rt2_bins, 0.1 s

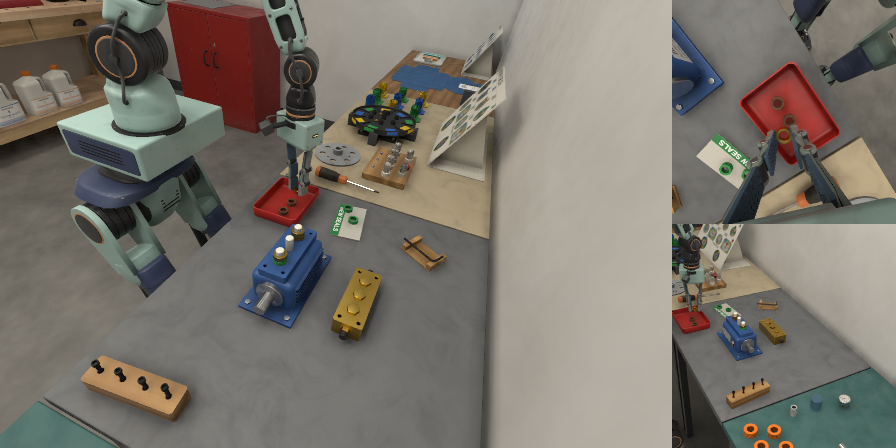R 344 117 71, 0 0 -100, -94 34 0, 23. Base. Camera 651 -516 541, -22 73 -64, 92 37 10

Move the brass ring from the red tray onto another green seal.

0 143 130 128 128 128 136 222 128 128 128
